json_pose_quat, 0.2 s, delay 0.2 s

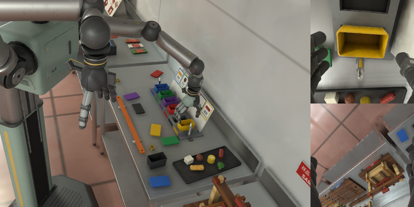R 456 -311 549, 0 0 -100, 0 100 0, 126, tips 0 -75 145, 23 74 147, 0 74 147, -23 74 147. L 643 371 101, 0 0 -100, 78 63 0, 96, tips 0 58 145, 23 -56 147, 0 -56 147, -23 -56 147. Base. Camera 797 -956 1101, -20 79 -58, 94 32 11
{"right": {"position": [0.456, -0.311, 0.549], "rotation": [0.000, 0.000, 1.000, 0.001], "gripper": 0.126, "thumb": [0.000, -0.075, 0.145], "index": [0.023, 0.074, 0.147], "middle": [0.000, 0.074, 0.147], "ring": [-0.023, 0.074, 0.147]}, "left": {"position": [0.643, 0.371, 0.101], "rotation": [0.003, 0.431, 0.902, 0.000], "gripper": 0.096, "thumb": [0.000, 0.058, 0.145], "index": [0.023, -0.056, 0.147], "middle": [0.000, -0.056, 0.147], "ring": [-0.023, -0.056, 0.147]}, "base": [0.000, 0.000, 0.000]}

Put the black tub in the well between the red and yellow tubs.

{"right": {"position": [0.454, -0.309, 0.550]}, "left": {"position": [0.642, 0.372, 0.101], "gripper": 0.097, "middle": [0.000, -0.057, 0.147], "ring": [-0.023, -0.057, 0.147]}, "base": [0.007, -0.002, -0.023]}
